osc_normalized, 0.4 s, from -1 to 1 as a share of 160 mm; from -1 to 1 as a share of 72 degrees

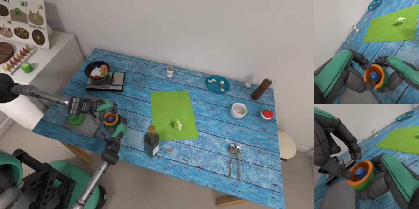R 487 -264 91, 39 82 -41, 91 -42 3, 65, tips 15 3 125, 21 83 126, 4 84 125, -13 85 121, -28 88 110. L 482 -266 161, 0 0 -100, -97 26 0, 39, tips 15 -16 125, 25 -69 126, 6 -72 126, -10 -42 58, -22 -41 53. Base. Camera 195 -650 923, 50 22 -84, 45 -89 3

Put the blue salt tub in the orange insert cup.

[0.000, 0.000, 0.000, 0.000, 0.000, 0.000, -0.05, 0.000, 0.000, 0.000, 0.000, 0.000, 0.000, 0.000, 0.000, 0.000, 0.000, 0.000, 0.000, 0.000, 0.000, 0.000, 0.003, -0.002, 0.029, 0.000, 0.000, 0.000, 0.41, 0.000, -0.046, -0.005, -0.007, 0.003, -0.007, 0.000, 0.013, -0.004, 0.001, 0.019, 0.030, 0.005, 0.014, 0.026, 0.000, 0.000, 0.000]
